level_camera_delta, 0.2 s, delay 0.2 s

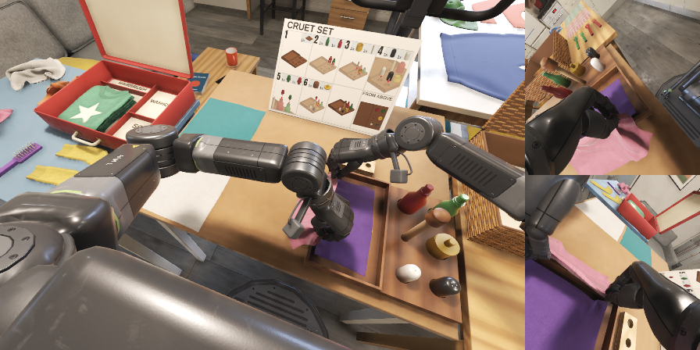R 199 532 349, -4 100 2, -93 -5 37, 0, tips 15 41 126, 20 53 126, 4 50 126, -13 47 122, -27 49 109. L 132 531 184, -13 99 5, -92 -14 37, 0, tips 16 -45 122, 21 -58 126, 4 -54 124, -13 -51 122, -28 -53 110. Base. Head 20 54. Camera 607, -1 84 55, 100 2 0

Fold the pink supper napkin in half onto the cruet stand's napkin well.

R515498495499500499500t503526490i500483494m501492496r500501500l500500500 L516498494500500500500t501489495i499512496m500502499r500500500l500500500 B500500500 E499500
